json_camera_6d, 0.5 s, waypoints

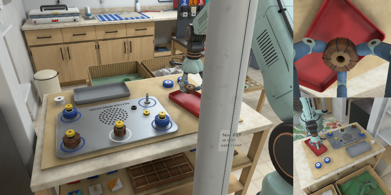R 197 -40 967, 0 87 50, 75 -33 57, 49, tips 0 -35 139, 27 15 133, -28 15 134. Base. Camera 524, 0 -86 -50
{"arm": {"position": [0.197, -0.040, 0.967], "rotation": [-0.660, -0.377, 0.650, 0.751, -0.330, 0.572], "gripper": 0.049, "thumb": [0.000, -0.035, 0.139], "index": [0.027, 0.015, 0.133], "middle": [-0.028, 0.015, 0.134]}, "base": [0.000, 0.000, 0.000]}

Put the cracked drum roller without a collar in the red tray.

{"arm": {"position": [0.202, -0.028, 0.975], "rotation": [-0.647, -0.383, 0.659, 0.763, -0.327, 0.558], "gripper": 0.035, "thumb": [0.000, -0.026, 0.136], "index": [0.017, 0.010, 0.129], "middle": [-0.017, 0.010, 0.129]}, "base": [0.000, 0.000, 0.000]}
